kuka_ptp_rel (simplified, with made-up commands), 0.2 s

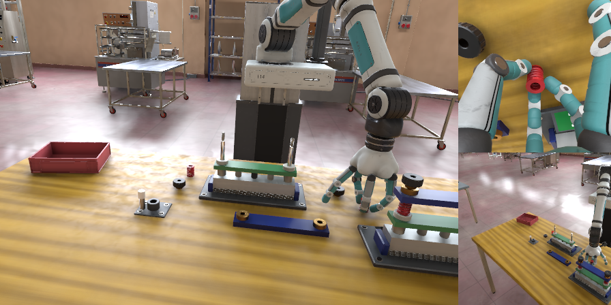R joints -21 58 81 0 41 7, 634 220 21, 0 0 -100, 97 24 -1, 25, tips 0 -20 147, 89 -29 145, 12 17 146, -12 16 147, -90 -29 145. Torso joints 732. Camera 1343 -81 411, -93 -6 -37, -8 100 4

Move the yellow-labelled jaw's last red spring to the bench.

PTP_REL {A1 0.01, A2 -3.03, A3 1.42, A4 0.00, A5 1.59, A6 -0.02}
GRIP(43.7)
SET_thumb({thumb_x 0.0, thumb_y -7.3, thumb_z -0.5})
SET_index({index_x 12.2, index_y -3.7, index_z -7.8})
SET_middle({middle_x 4.6, middle_y 6.0, middle_z 0.4})
SET_ring({ring_x -4.5, ring_y 5.5, ring_z -0.6})
SET_little({little_x -11.2, little_y -3.7, little_z -7.3})
